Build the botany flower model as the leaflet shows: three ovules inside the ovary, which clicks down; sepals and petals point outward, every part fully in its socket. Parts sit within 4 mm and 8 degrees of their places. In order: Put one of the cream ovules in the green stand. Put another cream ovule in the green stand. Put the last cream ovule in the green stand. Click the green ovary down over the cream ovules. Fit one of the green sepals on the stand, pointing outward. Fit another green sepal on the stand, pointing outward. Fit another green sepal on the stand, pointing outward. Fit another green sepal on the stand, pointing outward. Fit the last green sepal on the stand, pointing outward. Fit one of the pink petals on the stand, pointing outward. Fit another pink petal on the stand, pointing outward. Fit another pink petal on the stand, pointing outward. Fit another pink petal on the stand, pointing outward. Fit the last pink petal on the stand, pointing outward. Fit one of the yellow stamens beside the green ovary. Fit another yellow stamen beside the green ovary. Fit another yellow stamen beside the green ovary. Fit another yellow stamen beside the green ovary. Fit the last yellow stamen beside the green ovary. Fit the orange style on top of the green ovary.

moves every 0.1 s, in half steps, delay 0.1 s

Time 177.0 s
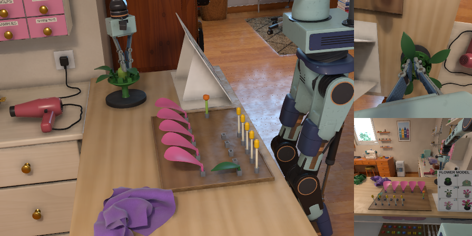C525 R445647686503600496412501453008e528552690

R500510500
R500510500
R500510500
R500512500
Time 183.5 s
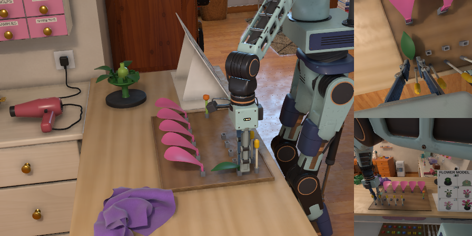C525 R536674545500600501490499599024e582561606

hold
R500500500500500500476
hold
hold
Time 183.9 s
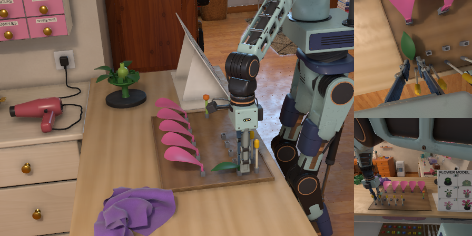C525 R536674545500600501490499599023e582561606

hold
hold
hold
hold
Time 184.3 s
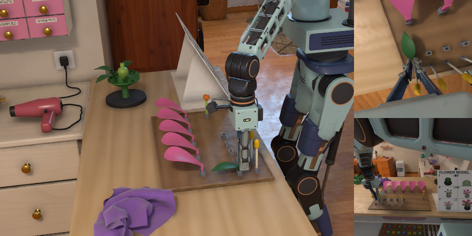C525 R536674545500600501490499599008e582561606

hold
R500478500
R498454505500502500500
R484438530500510500500
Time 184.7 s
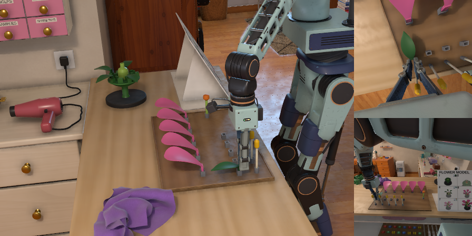C525 R536671545500600501490499600008e583557607

R468440558500520500500
R450452583500532500500e498430525
R443466599502540501500
R441478603502548501500
